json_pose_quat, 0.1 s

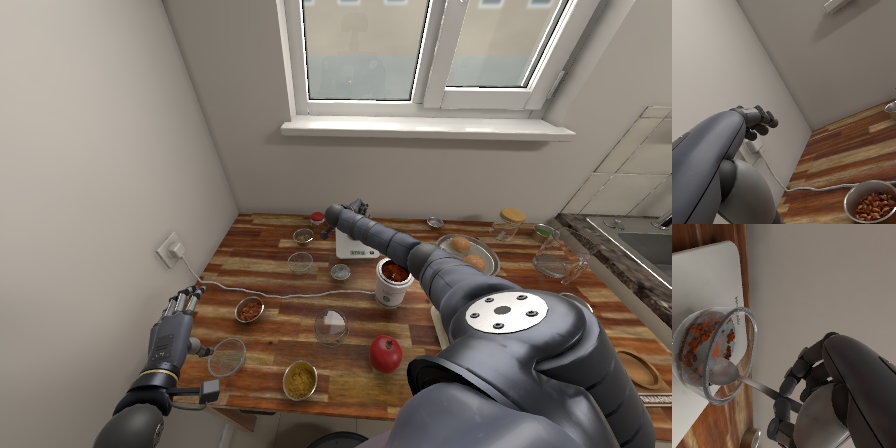R 590 -560 109, -36 -73 -58, 90 -44 0, 0, tips 18 35 106, 19 54 108, 7 44 65, -10 42 58, -21 41 52. L 496 44 174, 54 -37 -76, -73 24 -64, 96, tips 15 23 117, 21 -117 117, 4 -117 118, -13 -118 115, -27 -112 97. Base. Head -37 41. Camera 117 -51 683, 60 -45 -66, -60 -80 0
{"right": {"position": [0.590, -0.560, 0.109], "rotation": [0.241, 0.755, 0.472, -0.387], "gripper": 0.000, "thumb": [0.018, 0.035, 0.106], "index": [0.019, 0.054, 0.108], "middle": [0.007, 0.044, 0.065], "ring": [-0.010, 0.042, 0.058], "little": [-0.021, 0.041, 0.052]}, "left": {"position": [0.496, 0.044, 0.174], "rotation": [0.128, -0.523, 0.778, -0.323], "gripper": 0.096, "thumb": [0.015, 0.023, 0.117], "index": [0.021, -0.117, 0.117], "middle": [0.004, -0.117, 0.118], "ring": [-0.013, -0.118, 0.115], "little": [-0.027, -0.112, 0.097]}, "base": [0.000, 0.000, 0.000], "head": [-0.640, 0.717]}

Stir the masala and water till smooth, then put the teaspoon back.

{"right": {"position": [0.601, -0.571, 0.110], "thumb": [0.019, 0.040, 0.104], "index": [0.020, 0.049, 0.105], "ring": [-0.010, 0.042, 0.059]}, "left": {"position": [0.497, 0.044, 0.173], "little": [-0.028, -0.114, 0.095]}}
